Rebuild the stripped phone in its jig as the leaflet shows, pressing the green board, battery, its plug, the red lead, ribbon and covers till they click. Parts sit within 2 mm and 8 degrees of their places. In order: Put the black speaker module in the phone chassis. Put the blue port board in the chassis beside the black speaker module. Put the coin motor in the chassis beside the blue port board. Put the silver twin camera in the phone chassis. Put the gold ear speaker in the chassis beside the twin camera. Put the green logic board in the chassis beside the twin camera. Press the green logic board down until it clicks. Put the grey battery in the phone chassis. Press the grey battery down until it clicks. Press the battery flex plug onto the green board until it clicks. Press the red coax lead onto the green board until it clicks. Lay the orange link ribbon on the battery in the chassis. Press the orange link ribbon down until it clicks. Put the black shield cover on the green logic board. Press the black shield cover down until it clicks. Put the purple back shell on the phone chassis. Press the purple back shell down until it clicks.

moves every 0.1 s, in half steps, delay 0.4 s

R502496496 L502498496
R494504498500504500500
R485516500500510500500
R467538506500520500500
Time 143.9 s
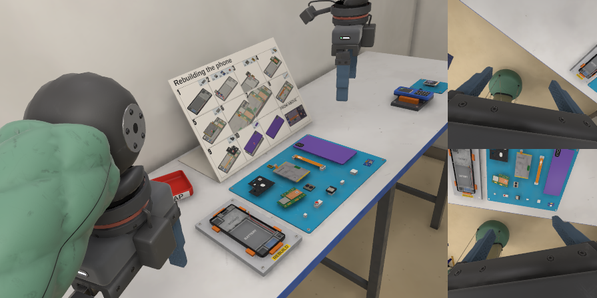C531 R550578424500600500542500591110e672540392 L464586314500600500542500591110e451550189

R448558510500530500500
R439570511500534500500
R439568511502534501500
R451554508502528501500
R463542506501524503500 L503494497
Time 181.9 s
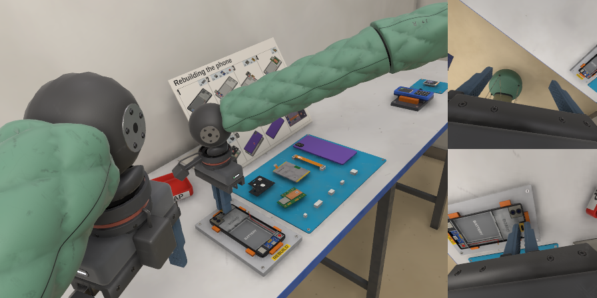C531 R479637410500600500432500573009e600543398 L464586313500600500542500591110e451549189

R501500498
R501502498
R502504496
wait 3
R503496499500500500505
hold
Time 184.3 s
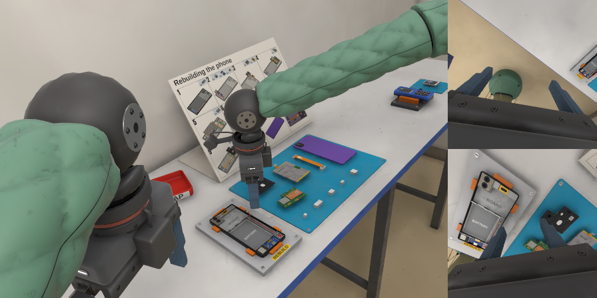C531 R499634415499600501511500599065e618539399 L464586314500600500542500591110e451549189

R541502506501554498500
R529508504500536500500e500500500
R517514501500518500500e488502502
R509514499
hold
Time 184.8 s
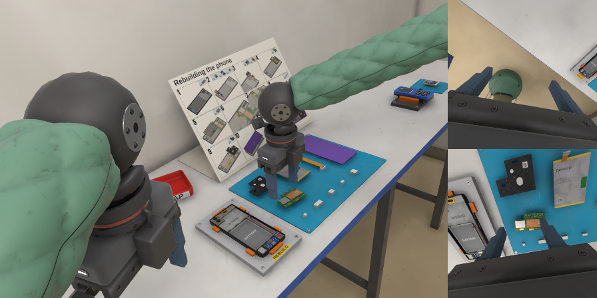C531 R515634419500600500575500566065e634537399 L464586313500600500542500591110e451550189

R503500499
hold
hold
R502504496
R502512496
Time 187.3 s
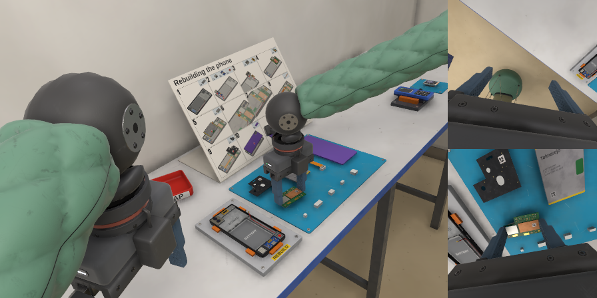C531 R518639419500600500582500557062e635538399 L464586314500600500542500591110e451550189

R397498452500488500500
R406498456502488501500
R426498464502492501500
R439498470500494500500
R457508478499494502500
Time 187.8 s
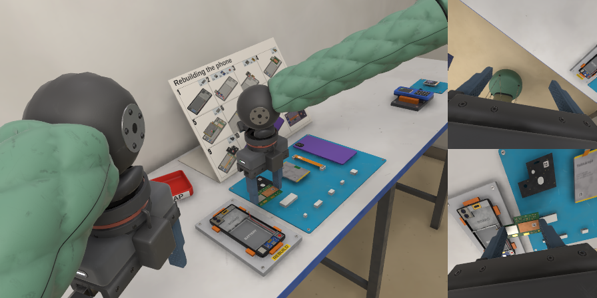C531 R501632412500600500578500563062e622532396 L464586313500600500542500591110e451550189

R473516486
R488518493
R495514496
R502506496
hold
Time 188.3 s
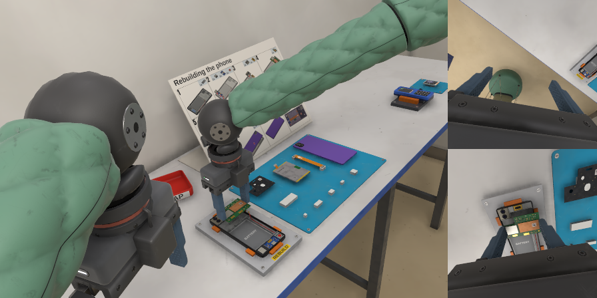C531 R484634404500600500574500568062e602530393 L464586314500600500542500591110e451549189

hold
hold
R501500498
R501502498
R501504498
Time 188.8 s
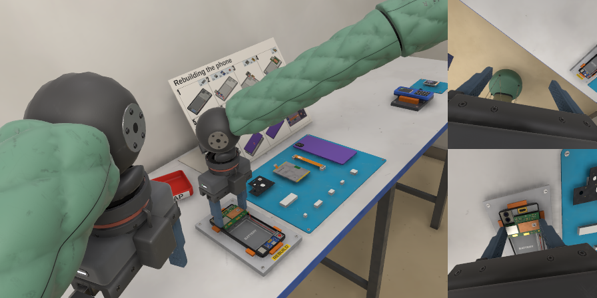C531 R483637404500600500574500568062e600531393 L464586313500600500542500591110e451549189

R503502499
R503500497
hold
hold
R501496498500500500505
hold
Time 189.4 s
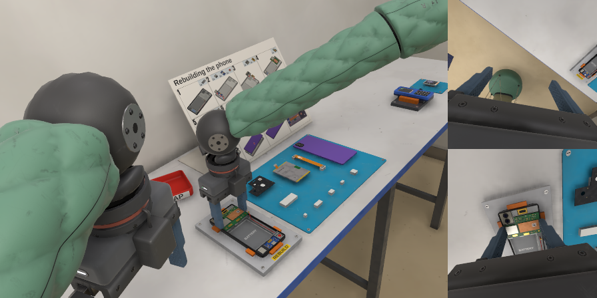C531 R483639404500600500574500568062e600531393 L464586314500600500542500591110e451549189

hold
hold
hold
hold
R502492496
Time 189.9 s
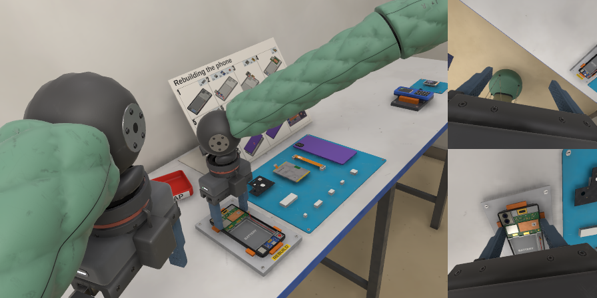C531 R483639404500600500573500568067e600532393 L464586314500600500542500591110e451549189

R502490496
R502490496
R501492498
R501494498500500500463
hold
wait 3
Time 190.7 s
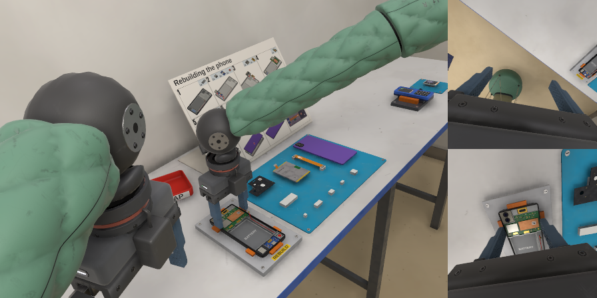C531 R483638404500600500573500568067e600531393 L464586313500600500542500591110e451549189

hold
R502498496
R502504496
R501510498
R501512498
R501512498
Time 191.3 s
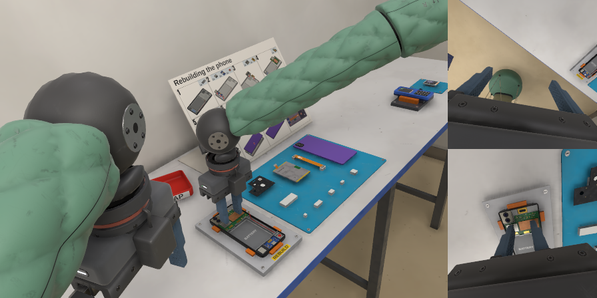C531 R483638404500600500573500568030e600531393 L464586314500600500542500591110e451549189

R501518498
R503522499
hold
hold
R503504499
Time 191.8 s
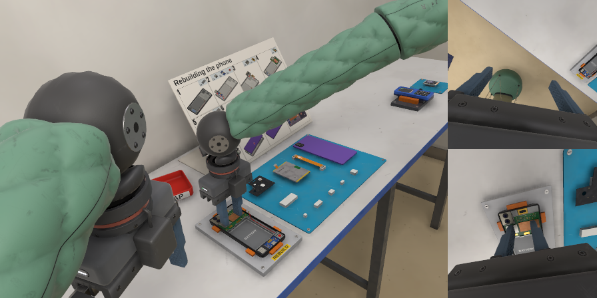C531 R483639404500600500573500568030e599532393 L464586313500600500542500591110e451549189

R506486502
R521470518
R541458537
R568466559502500501500
R585482577502500501538
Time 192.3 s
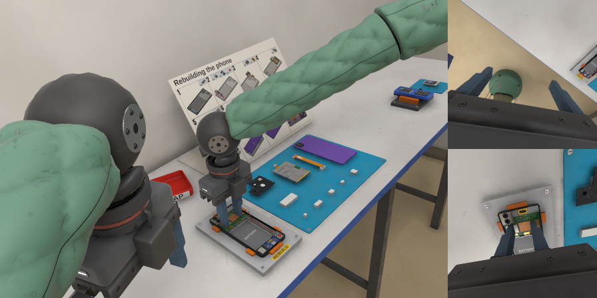C531 R483639404500600500573500568030e599532393 L464586314500600500542500591110e451550189

R594496592
R591498593
R589498588
R581494580501500498500
R571494569
